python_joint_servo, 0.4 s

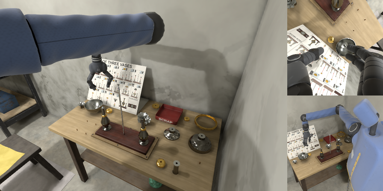R joints 47 85 -55 100 -82 -4 38, 564 -718 959, 1 2 -100, 41 91 2, 67, tips 0 -46 173, 15 44 174, -15 44 174. Torso joints 807. Base. Camera -375 -378 1493, 67 -50 -54, -61 -79 -2
arm.servo_j([0.827, 1.487, -0.958, 1.748, -1.439, -0.067, 0.655])
arm.gripper.move(0.067)
arm.move_thumb(0.000, -0.046, 0.173)
arm.move_index(0.015, 0.044, 0.174)
arm.move_middle(-0.015, 0.044, 0.174)
torso.move(0.807)
base.move(0.000, 0.000, 0.000)

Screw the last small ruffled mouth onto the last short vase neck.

arm.servo_j([0.935, 1.357, -1.072, 1.660, -1.445, -0.128, 0.371])
arm.gripper.move(0.068)
